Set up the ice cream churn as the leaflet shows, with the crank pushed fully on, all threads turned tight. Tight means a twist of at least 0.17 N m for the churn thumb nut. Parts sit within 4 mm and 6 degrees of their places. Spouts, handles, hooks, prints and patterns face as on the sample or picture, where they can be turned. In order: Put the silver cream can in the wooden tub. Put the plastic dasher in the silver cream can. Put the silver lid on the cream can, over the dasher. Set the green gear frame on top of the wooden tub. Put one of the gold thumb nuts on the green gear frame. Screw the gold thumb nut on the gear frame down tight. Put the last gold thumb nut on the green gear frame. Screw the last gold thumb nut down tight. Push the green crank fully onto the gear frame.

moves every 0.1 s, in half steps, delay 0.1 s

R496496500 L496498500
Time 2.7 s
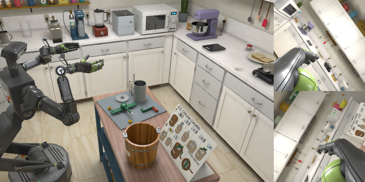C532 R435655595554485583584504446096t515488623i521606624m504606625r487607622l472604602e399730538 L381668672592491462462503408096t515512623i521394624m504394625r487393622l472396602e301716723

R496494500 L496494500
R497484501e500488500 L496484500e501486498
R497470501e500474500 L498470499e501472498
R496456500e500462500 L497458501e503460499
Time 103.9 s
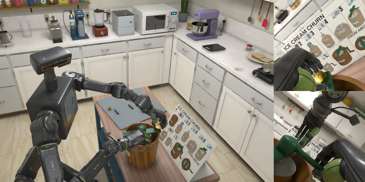C532 R515724484560571538560429537007t515535624i521560625m504554626r488552622l472554610e423725401 L535726511499600500407500464031t514476624i521429625m504430625r488429622l473427610e474698567

Rt501511496i500492497m500496498 Lt501492500i500508500m500508500r500508500l500507500
Rt500503499i500498499m500499499 L496496505t501489500i500511500m500511500r500512500l500511500
Rt500499500i500502500m500502500r500502500l500502500 L493496506t500492500i500509500m500508500r500508500l500508500
Rt499497500i500504500m500504500r500504500l500504500 L495498507t501488496i500503498m500501498
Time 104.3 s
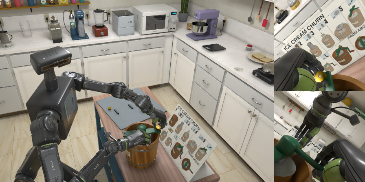C532 R515724484560571538560429537009t516534624i521561625m504554625r488552622l472554610e423725401 L534725511499600500407500464021t515472625i521436626m504436626r487438622l473435610e474698567

Rt499494500i500507500m500509500r500509500l500509500 Lt502473489i499511495m500506496r500499500
Rt499487500i500513500m500515500r500519500l500517500 Lt505460479i499519491m500510494
Rt500490500i500508500m500513500r500516500l500515500 Lt504462480m500512495
Rt500494500i500504500l500511500 Lt504462480i499523491m501514494r500502500l500502500
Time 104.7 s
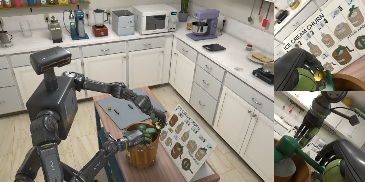C532 R514723484560570538560429537029t514525624i521570625m504566625r488566622l472566610e423725401 L534726511499600500407499464017t517467623i521435625m503434625r487438622l473436610e474698567

Ri500499500 L499496506499504497500t503463481
Rt500501500 L499496506499518497500
L499496506500534500500t502463481
L499496506500550500500e501498544
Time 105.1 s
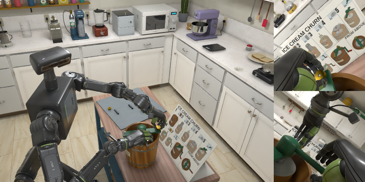C532 R514723484560571537560429537035t515522624i521571625m504571625r488572622l472573610e423725401 L534726511500600500404500473017t517467623i520435625m504435625r487440622l473438610e474699569

L499496508500562500500
L499496508500568500500
L499496508498568499500
L499496508499570497500
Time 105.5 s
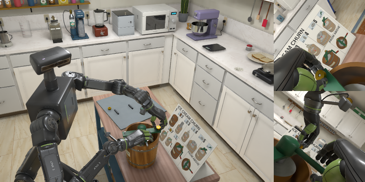C532 R514723484560571537560429537034t515522624i521571625m504571625r488572622l472574610e423725401 L533726512500600500403500525016t519467623i520435625m504435625r487440622l473438610e472700582

L499496508501570498500t498464481m501513495
L499496506500570500500
L499496506498566499500
L499496506498554499500t494465481i500525490
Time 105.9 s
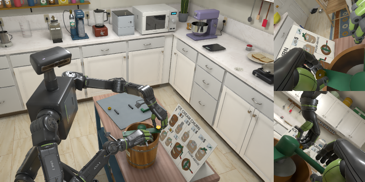C532 R515723484560571537560429537034t515522624i521571625m504571625r488572622l472574610e423725401 L533726512500600500423500564015t522466623i520434625m504436625r487440622l473438610e472700586

L499496506499538497500
L498494504499520497500t491466482i501526490
L498494504500508500500
Lt490466482
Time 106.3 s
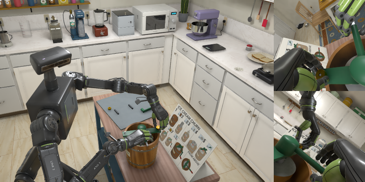C532 R514723484560571537560429537034t515522624i521571625m504571625r488572622l472574610e423725401 L534726512501600500440501580015t522466623i522434625m504437625r487440622l473438610e471701586

Lt492466482i496522491m501513494
L500496504500506500500t494466483i494519492
L502496505500520500500
L503496508500528500500
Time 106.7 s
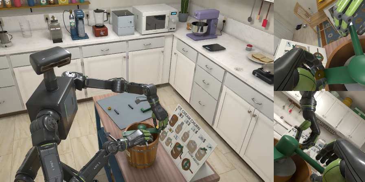C532 R514723484560571537560429537034t515522624i521571625m504571625r488572622l472574610e423725401 L533726512500600500443500582016t516466623i522436625m504434625r487440622l473438610e472700586

L503496508501522498500i499522491m501515494
L503496508501518498500
L503496508500524500500
L504496506500528500500
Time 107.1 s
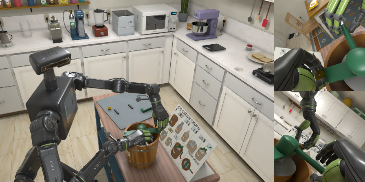C532 R514723484560571537560429537034t515522624i521571625m504571625r488572622l472574610e423725401 L533726512500600500458500591016t517466623i521435625m503435625r487440622l473438610e472700584

L504496506499518497500
L504496506499508497500
Lt494465482i499523491
hold
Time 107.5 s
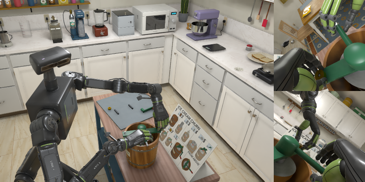C532 R514723484560571537560429537034t515522624i521571625m504571625r488572622l472574610e423725401 L533726512500600499469501595016t518466623i521435625m503435625r487440622l473438610e473699582

L502496505500502500500
L504496506500512500500
L504496506501520498500
L504496506501524498500t492466482m502515493
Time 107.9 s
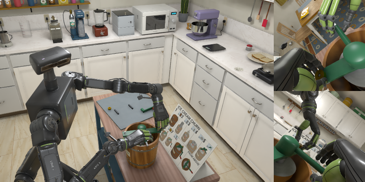C532 R514723484560571537560429537034t515522624i521571625m504571625r488572622l472574610e423725401 L533726512500600499474501596016t518466623i521435625m503435625r487440622l473438610e473699581

L501496507501522498500
L502496505
L502496505500506500500
hold
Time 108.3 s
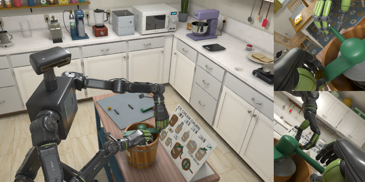C532 R514723484560571537560429537034t515522624i521571625m504571625r488572622l472574610e423725401 L533726512500600499484501599016t518466623i521435625m504435625r487440622l473438610e473697579

hold
L502496505501510498500
L501496507501520498500
L501496507501526498500
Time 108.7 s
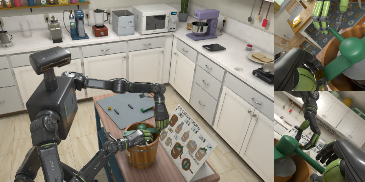C532 R514723484560571537560429537034t515522624i521571625m504571625r488572622l472574610e423725401 L533726512500600499489501599016t518466623i521435625m504435625r487440622l473438610e474697578

L502496505501524498500t492465482i499524490
L502496505500516500500
hold
hold
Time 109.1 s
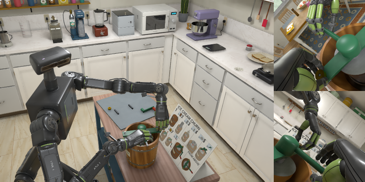C532 R514723484560571537560429537034t515522624i521571625m504571625r488572622l472574610e423725401 L534726513500600499502501600016t520466623i522435625m504435625r487440622l473438610e474694573

L499496506501510498500
L499496506501520498500
L500496504501524498500
L500496504501522498500
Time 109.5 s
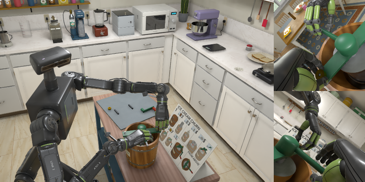C532 R514723484560571537560429537034t515522624i521571625m504571625r488572622l472574610e423725401 L534726513500600499510501599015t521465623i522434625m504436625r487440622l473438610e475693571

L498496506501514498500
L498496506500508500500
hold
hold
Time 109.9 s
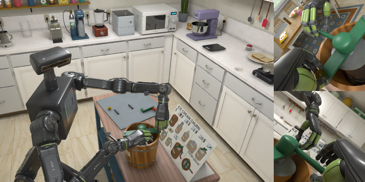C532 R514723484560571537560429537034t515522624i521571625m504571625r488572622l472574610e423725401 L534726513500600499517501598015t522465623i522434625m504436625r487440622l473438610e475690567

Lt493473488i498520493m501511496
Lt496491497i499507498m501504499
Lt500501500i500499500m500499500r500499500l500499500
L498498506t499503500i501497500m500497500r500496500l500496500
Lt498505500i501496500m500495500r500494500l500494500
Lt494516501i500490500m500488500r500490500l500489500
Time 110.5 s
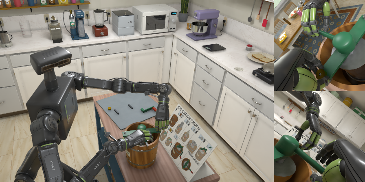C532 R515723484560571537560429537034t515522624i521571625m504571625r488572622l472574610e423725401 L534725513500600499518501598019t524466623i522431626m503434625r487439622l473437610e475689566

Lt492516501i499490500m501487500r500489500l500489500
Lt494511501i499495500m501493500r500491500l500491500
Lt496503500i499502500m501500500
Lm500503500
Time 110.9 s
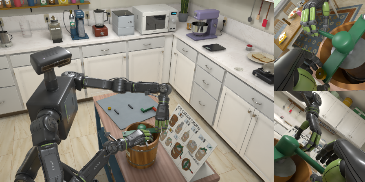C532 R514723484560571537560429537034t515522624i521571625m504571625r488572622l472574610e423725401 L534725513500600499519500598045t517482624i521421626m504422625r487427622l472424610e475689566

Lr500499500
hold
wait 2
L495494502
L496480500
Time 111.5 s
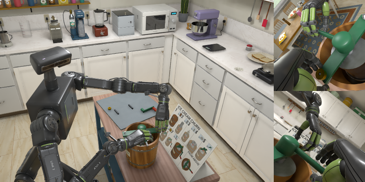C532 R514723484560571537560429537034t515522624i521571625m504571625r488572622l472574610e423725401 L534725513500600500519500598041t515481624i521425626m504425625r487425622l472423610e475689566

L496464498
L492442499499500502500
L483428504494500504500
L465446515482500512500
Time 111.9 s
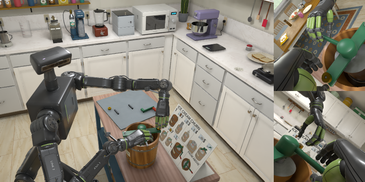C532 R514723484560571537560429537034t515522624i521571625m504571625r488572622l472574610e423725401 L534716512499600499519501598041t515481624i521425626m504425625r487425622l472423610e475685565

L448472530472500519500e497546577
L440490539469500521500
L436494542467500521500
L433498543467498521500
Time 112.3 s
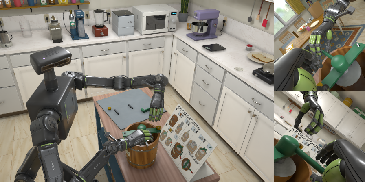C532 R515723485560571537560429537034t515522624i521571625m504571625r488572622l472574610e423725401 L523710517487597479517523596041t515481624i521425626m504425625r487425622l472423610e474692579

L431498544466498523500
L430500551466496523500
L430504557468494523500
L428508567471490522500
